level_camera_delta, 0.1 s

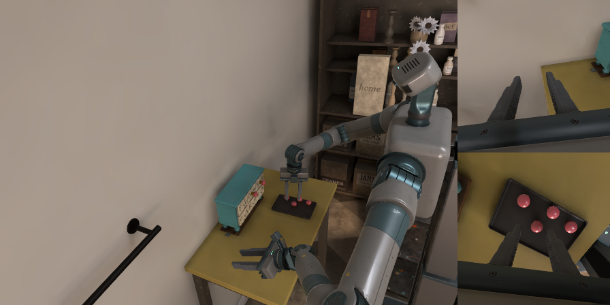R 194 1131 1319, -4 100 1, 99 4 -13, 48. L -68 969 823, -79 43 44, 49 0 87, 48. Base. Camera 1199, -6 53 84, 99 11 0

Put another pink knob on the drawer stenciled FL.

R503504503499497495500 L500500500 B500500500
